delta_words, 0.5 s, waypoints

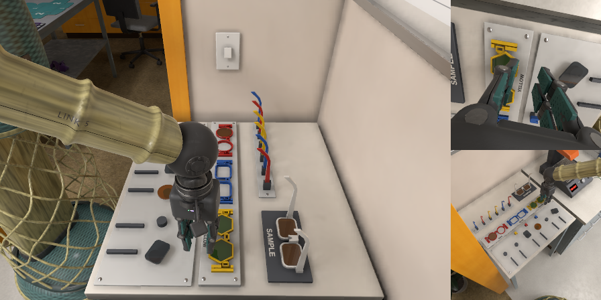R -53 530 363, 1 100 0, -99 1 14, 34. Base. Camera 592, 0 64 77, 100 0 0

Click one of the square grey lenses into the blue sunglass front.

R left 87 up 2 near 4 cw 16 open 20
